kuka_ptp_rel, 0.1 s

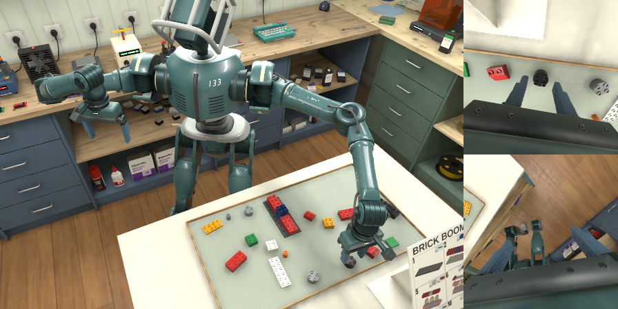R joints 98 57 -64 120 -68 115 -111, 345 -234 286, 0 0 -100, 0 -100 0, 110. L joints 98 63 -117 60 -76 74 22, 493 547 51, 0 0 -100, 48 -88 0, 47. Torso joints 380. Base. Camera 1065 306 958, -71 -15 -68, -18 98 -2

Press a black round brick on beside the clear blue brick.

L: PTP_REL {A1 -1.08, A2 -0.27, A3 0.06, A4 -0.42, A5 0.25, A6 -0.93, A7 -0.20}
